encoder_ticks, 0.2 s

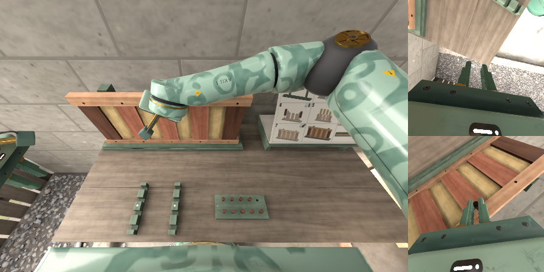R joints 106 0 -103 96 -146 68 -76, 500 154 282, 57 41 -71, 0 86 50, 11. L joints 128 106 -115 133 -136 123 -93, 282 440 248, 0 1 -100, -98 -20 0, 23. Torso joints 335. Base. Head 0 51. Camera 143 0 604, 62 0 -78, 0 -100 0
3254,2048,873,3145,384,2825,1185,11,3499,3254,742,3563,501,3448,993,23,335,0,0,2048,2047,2634

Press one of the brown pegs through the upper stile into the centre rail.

3254,2047,875,3131,392,2818,1175,0,3499,3254,742,3563,501,3448,993,23,335,0,0,2048,2045,2632
